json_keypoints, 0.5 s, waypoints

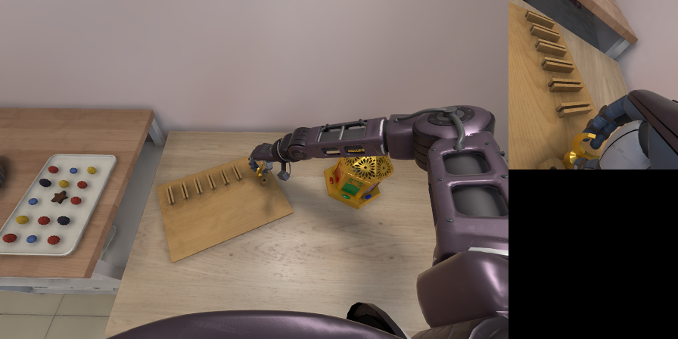R 507 -19 63, 3 5 -100, 49 87 6, 17, tips 12 25 104, 20 54 105, 5 54 105, -8 34 55, -18 33 50. Base. Head 0 56. Camera 123 -2 632, 56 0 -83, 0 -100 0
{"arm": {"points": [503.7, -25.5, 182.5, 497.9, -35.4, 61.7, 516.1, -3.6, 63.8], "thumb": [12.4, 24.7, 104.3], "index": [19.6, 53.7, 105.3], "middle": [5.5, 54.1, 105.1], "ring": [-8.2, 33.8, 55.5], "little": [-18.1, 33.2, 50.0]}, "base": [0.0, 0.0, 0.000], "head": [0.000, 0.976]}

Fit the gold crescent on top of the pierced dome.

{"arm": {"points": [503.5, -25.5, 176.8, 502.0, -28.0, 56.4, 511.9, -10.7, 57.6], "thumb": [12.5, 33.3, 104.3], "index": [19.7, 43.1, 105.5], "middle": [5.5, 44.0, 105.2], "ring": [-8.1, 33.9, 54.8], "little": [-17.9, 33.2, 50.6]}, "base": [0.1, -0.1, 0.000]}
